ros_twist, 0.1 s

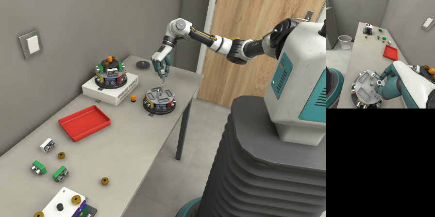R 433 -371 158, -19 19 -96, 71 71 0, 3, tips 16 33 124, 16 58 126, 7 45 63, -10 42 56, -22 41 51. Base. Camera 350 602 737, 5 -78 -63, -99 -13 7

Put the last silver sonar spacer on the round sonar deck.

twist: {linear: {x: 0.001, y: 0.002, z: -0.034}, angular: {x: 0.04, y: -0.09, z: 0.00}}
gripper: {position: 0.000}
thumb: {thumb_x: 0.000, thumb_y: 0.000, thumb_z: 0.000}
index: {index_x: 0.000, index_y: 0.000, index_z: 0.000}
middle: {middle_x: 0.000, middle_y: 0.000, middle_z: 0.000}
ring: {ring_x: 0.000, ring_y: 0.000, ring_z: 0.000}
little: {little_x: 0.000, little_y: 0.000, little_z: 0.000}
cmd_vel: {linear: {x: 0.000, y: 0.000}, angular: {z: 0.00}}
